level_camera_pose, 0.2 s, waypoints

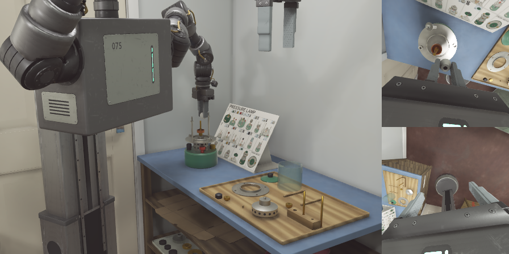R 158 32 785, 0 100 0, -53 0 -85, 110. L 49 392 1890, 0 100 -1, 57 -1 -82, 26. Base. Camera 639, 0 23 97, 100 2 0
R539508446500600500447500415110 L512598723500600499557499418026 B500500500

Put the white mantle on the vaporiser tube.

L509598729500600500557500418025
